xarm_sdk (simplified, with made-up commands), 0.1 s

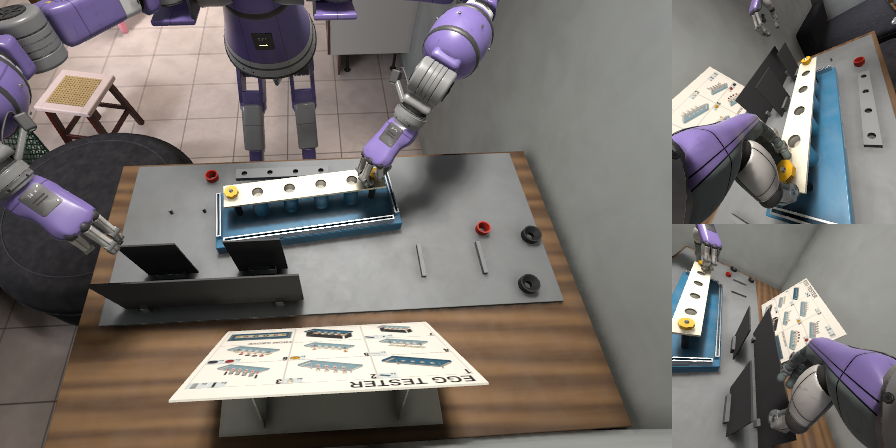R 649 -243 233, 0 0 -100, 53 85 1, 38, tips 15 20 124, 24 73 126, 6 74 125, -10 40 66. L 466 257 139, -1 1 -100, -63 78 2, 33, tips 15 -23 124, 24 -71 125, 6 -70 125, -10 -41 61. Base. Camera 966 133 797, -49 4 -87, 6 100 1
right.set_servo_cartesian([649.0, -242.7, 233.1, 179.7, 0.0, 148.0])
right.set_gripper_position(340)
right.move_thumb(14.7, 20.0, 124.0)
right.move_index(23.9, 73.3, 125.5)
right.move_middle(6.2, 73.5, 125.3)
right.move_ring(-10.3, 40.0, 66.2)
left.set_servo_cartesian([465.9, 257.4, 138.8, 179.1, -0.1, -141.1])
left.set_gripper_position(290)
left.move_thumb(14.8, -22.7, 124.1)
left.move_index(23.9, -70.6, 124.8)
left.move_middle(6.0, -70.4, 124.7)
left.move_ring(-9.8, -41.2, 61.4)
base.move(0.0, 0.0, 0.0)

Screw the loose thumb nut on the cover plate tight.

right.set_servo_cartesian([649.1, -243.0, 233.6, 179.7, 0.0, 148.1])
right.set_gripper_position(342)
right.move_thumb(14.1, 19.7, 124.7)
right.move_index(24.1, 73.8, 125.5)
right.move_middle(6.3, 74.1, 125.2)
right.move_ring(-10.3, 40.0, 66.3)
left.set_servo_cartesian([466.6, 256.5, 139.9, 179.6, 0.1, -120.4])
left.set_gripper_position(292)
left.move_thumb(15.1, -22.7, 124.0)
left.move_index(23.9, -71.1, 124.9)
left.move_middle(6.0, -70.8, 124.7)
left.move_ring(-9.8, -40.4, 65.1)
